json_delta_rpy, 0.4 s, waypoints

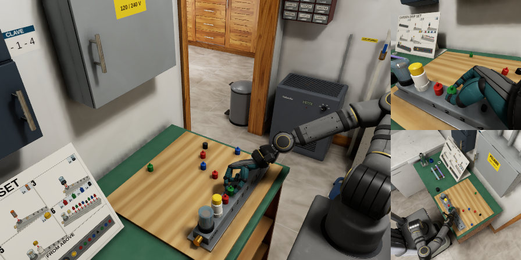R 401 29 895, -5 71 -71, 100 3 -3, 8, tips 14 25 104, 13 53 105, 6 38 52. Base. Camera 113 639 1579, 47 -68 -57, -83 -55 -2

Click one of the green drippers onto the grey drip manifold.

{"arm": {"position": {"x": -0.7, "y": 0.2, "z": -14.6}, "grip": 0.00, "thumb": {"thumb_x": 4.0, "thumb_y": 33.0, "thumb_z": -16.0}, "index": {"index_x": 7.0, "index_y": -32.0, "index_z": -18.0}, "middle": {"middle_x": 0.0, "middle_y": -0.5, "middle_z": 0.6}}, "base": {"forward": 0.9, "left": -0.5, "turn_left": 0.0}}
